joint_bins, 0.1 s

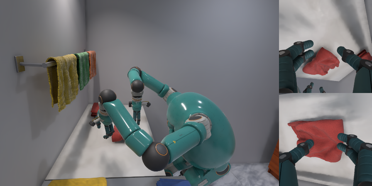R joints 150 41 -86 106 121 -94 3, 384 -2 914, -3 -20 -98, -2 98 -20, 49, tips 0 -34 145, 12 33 146, -12 33 147. L joints 105 68 -39 97 -80 93 10, 566 151 929, 14 -40 -91, 67 -64 38, 49, tips 0 33 145, 12 -33 146, -12 -33 146. Torso joints 297. Base. Camera 474 868 1356, -11 -95 -29, -99 10 6

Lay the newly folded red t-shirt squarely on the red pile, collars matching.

127 126 127 129 126 129 130 100 128 128 128 128 128 128 128 128 128 130 124 126 129 127 131 120 100 128 128 128 128 128 128 128 128 128 128 128 128 128
